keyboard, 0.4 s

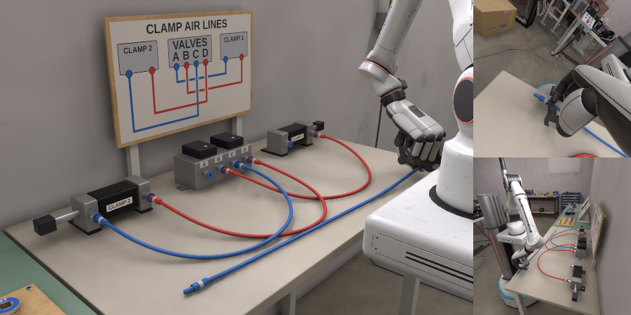R 476 455 1129, 0 100 0, 67 0 -74, 0, tips 25 56 154, 26 79 156, 9 65 88, -14 62 79, -31 60 71. Base. Camera 473, 0 34 94, 100 1 0

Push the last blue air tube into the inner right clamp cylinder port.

> a18 r40 w6 i9 q10 l1 thumb 1 4 -3 index 2 -4 -3 middle 0 -1 1 little 1 0 1
